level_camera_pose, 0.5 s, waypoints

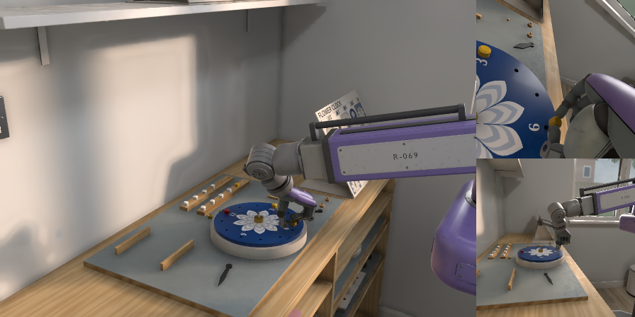R 147 581 1098, 0 100 0, 86 0 52, 0, tips 17 34 104, 18 61 104, 7 35 82, -8 30 74, -18 32 66. Base. Camera 650, 0 34 94, 100 -1 0
R537645524500600500586500552000t500500500i500500500m500500500r500500500l500500500 B500500500

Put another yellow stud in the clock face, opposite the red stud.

R537648524500600500586500552000t500500499i500499500l501500500
